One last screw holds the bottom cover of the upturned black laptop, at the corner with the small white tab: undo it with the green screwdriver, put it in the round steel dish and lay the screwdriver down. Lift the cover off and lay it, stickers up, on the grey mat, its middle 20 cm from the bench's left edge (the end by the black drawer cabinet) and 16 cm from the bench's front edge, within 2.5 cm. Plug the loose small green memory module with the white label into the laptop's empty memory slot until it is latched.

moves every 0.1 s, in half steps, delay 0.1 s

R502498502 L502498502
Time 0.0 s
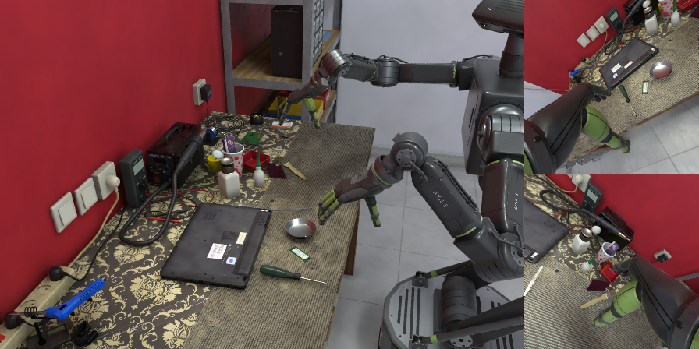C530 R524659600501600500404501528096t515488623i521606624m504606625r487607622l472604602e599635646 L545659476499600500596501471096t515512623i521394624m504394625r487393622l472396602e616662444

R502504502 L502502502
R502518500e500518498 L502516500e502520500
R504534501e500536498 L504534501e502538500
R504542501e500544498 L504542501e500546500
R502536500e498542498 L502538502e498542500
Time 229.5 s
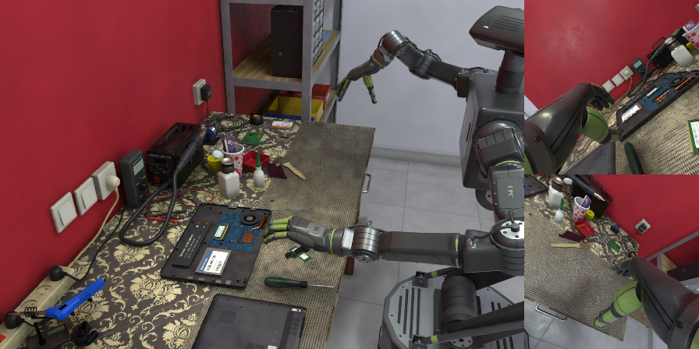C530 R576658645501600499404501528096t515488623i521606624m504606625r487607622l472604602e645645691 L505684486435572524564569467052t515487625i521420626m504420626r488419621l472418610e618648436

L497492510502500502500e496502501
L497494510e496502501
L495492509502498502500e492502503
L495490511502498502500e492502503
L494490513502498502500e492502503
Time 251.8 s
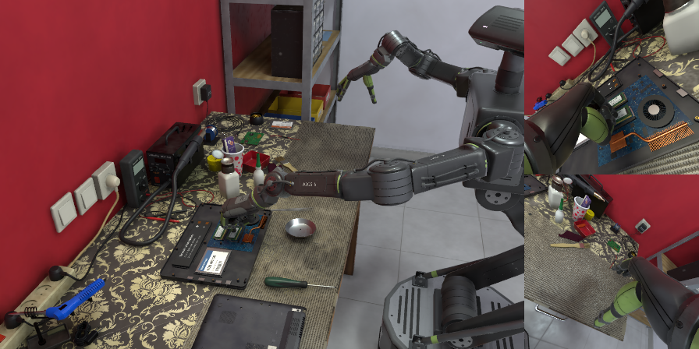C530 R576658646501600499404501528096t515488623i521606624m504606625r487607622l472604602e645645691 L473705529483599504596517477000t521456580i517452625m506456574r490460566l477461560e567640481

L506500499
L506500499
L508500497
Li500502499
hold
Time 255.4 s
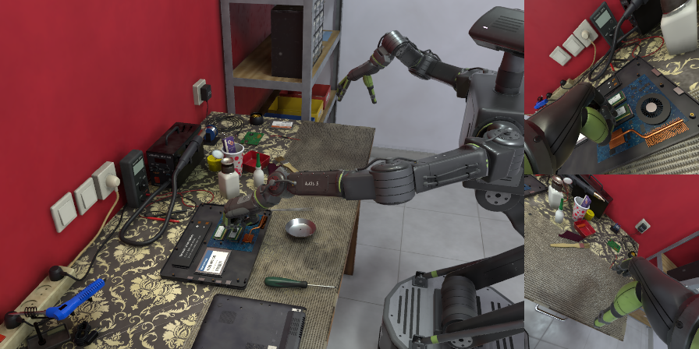C530 R576658646501600499404501528096t515488623i521606624m504606625r487607622l472604602e645645691 L475705529483598504596518477000t521456580i517451625m506456574r490460566l477461560e567639480

L508504501i500501500
Li500501500
L508504499i500501500
hold
hold
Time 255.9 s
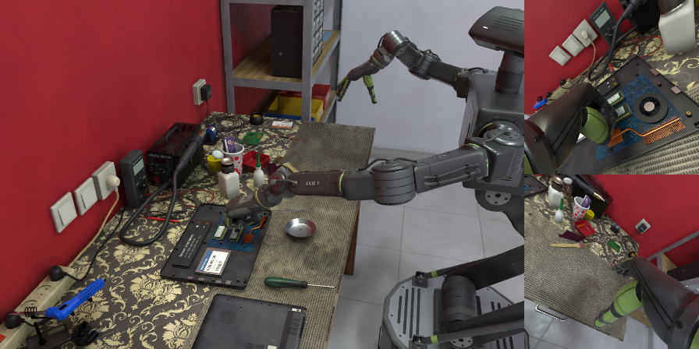C530 R576658646501600499404501528096t515488623i521606624m504606625r487607622l472604602e645645691 L476705529483598504596518477000t521456580i517452625m506456574r490460566l477461560e567639479

hold
L504496501
L504488501
L497486508
L490490517i500499500
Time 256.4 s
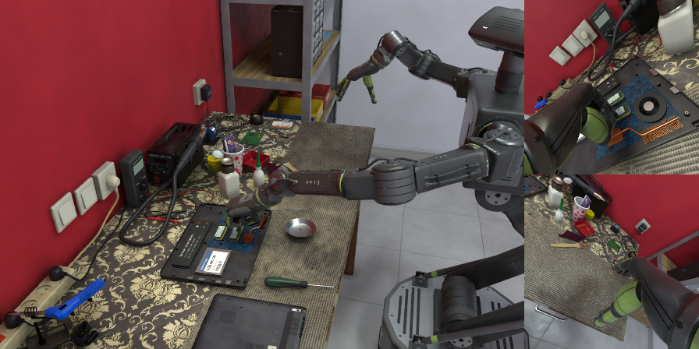C530 R576658646501600499404501528096t515488623i521606624m504606625r487607622l472604602e645645691 L476703530483599504596517477000t521456580i518454624m506456574r490460566l477461560e567638480

L487496523i500498501
L487498521i500498501
L493502511
L500506502
L502508500
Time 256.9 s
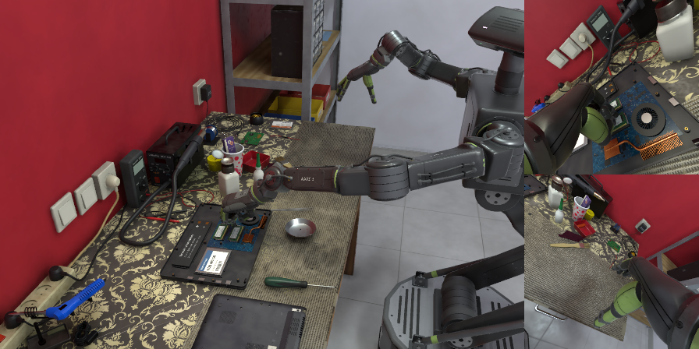C530 R576658646501600499404501528096t515488623i521606624m504606625r487607622l472604602e645645691 L473704533484599504596517477000t521456580i518452625m506456574r490460566l477461560e565639484

L502506500
L502506500
L502510500
L502512500i499499500
L504514499
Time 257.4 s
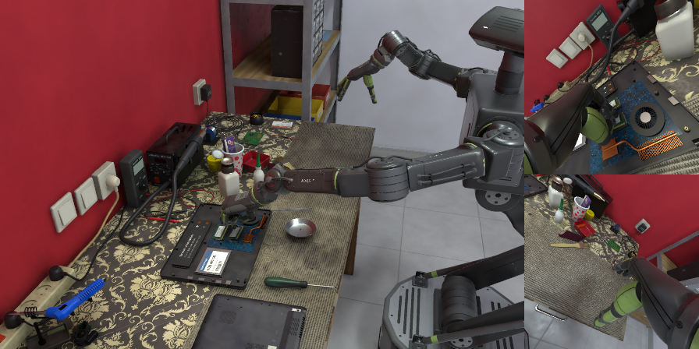C530 R576658646501600499404501528096t515488623i521606624m504606625r487607622l472604602e645645691 L473705534483598504596518477000t521456580i518454624m506456574r490460566l477461560e565640485

L504516499
L504514499i499500500
L504506499i500499500
L504496499
L502488496
L501482492i499499501
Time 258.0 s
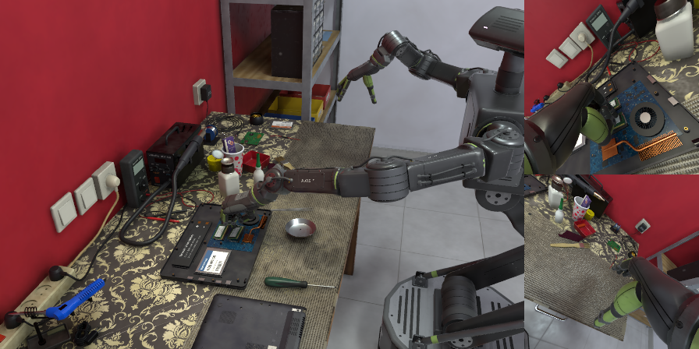C530 R576659646501600499404501528096t515488623i521606624m504606625r487607622l472604602e645645691 L473705533483599504596517477000t521456580i517452624m506456574r490460566l477461560e565640484

L499484478i500502500
L494490465e503494488
L493496459i500501500
L493500463
L497506479
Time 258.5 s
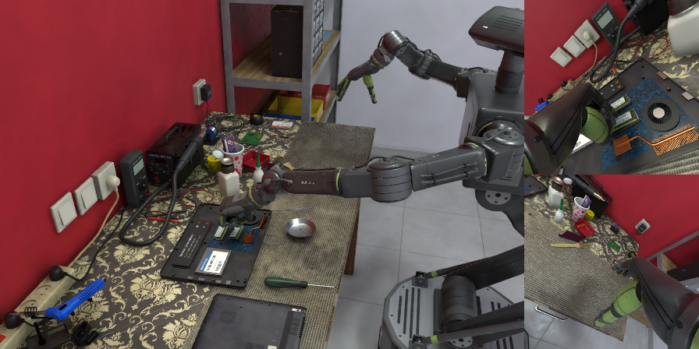C530 R576658646501600499404501528096t515488623i521606624m504606625r487607622l472604602e645645691 L471703526483599504596517477000t521456580i517453624m506456574r490460566l477461560e567639481

L501508492
L502508500
L502508500
L502508500i500498501
L504510501
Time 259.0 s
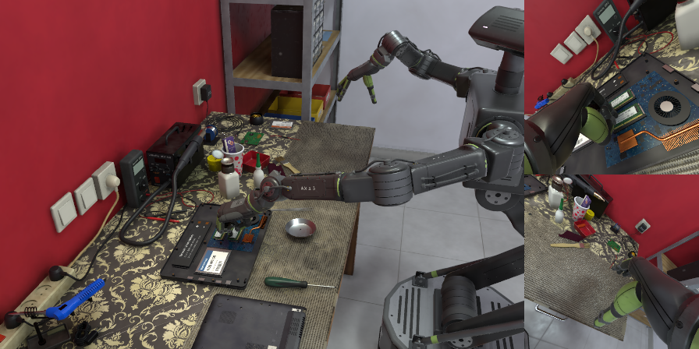C530 R576658646501600499404501528096t515488623i521606624m504606625r487607622l472604602e645645691 L471705524483598504596517477000t521456580i517454624m506456574r490460566l477461560e566641481

L504512501
L502516500
hold
L504514501i499498501
hold
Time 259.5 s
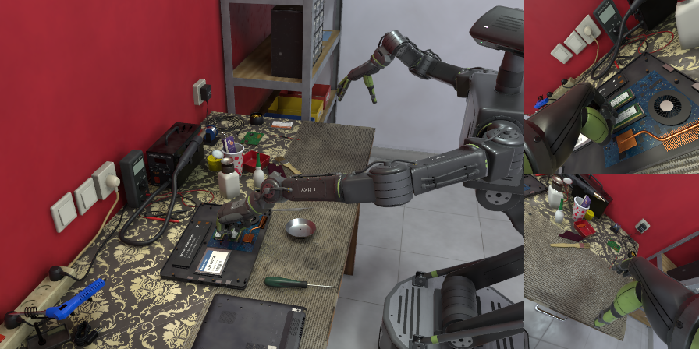C530 R576658646501600499404501528096t515488623i521606624m504606625r487607622l472604602e645645691 L471706524482598504596518478000t521456580i518454624m506456574r490460566l477461560e566641482

Li499497501
L504512499i499496501
L504502499
L502492498
L502482500i499495501
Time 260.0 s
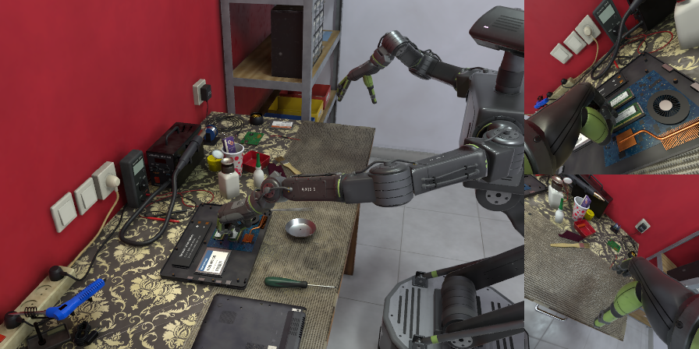C530 R576659646501600499404501528096t515488623i521606624m504606625r487607622l472604602e645645691 L471705524483599504596517477000t521456580i517453624m506456574r490460566l477461560e567641481

L504472499
L512460500
L520450499i500498501
L526446499e513464475
L528450500i499500500
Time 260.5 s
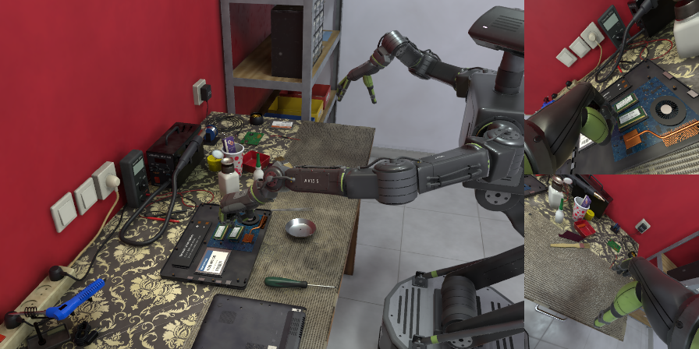C530 R576658646501600499404501528096t515488623i521606624m504606625r487607622l472604602e645645691 L474695524483598504596517477000t521456580i517451625m506456574r490460566l477461560e569634476

L518468500i500501500
hold
hold
L502498500
L502500500
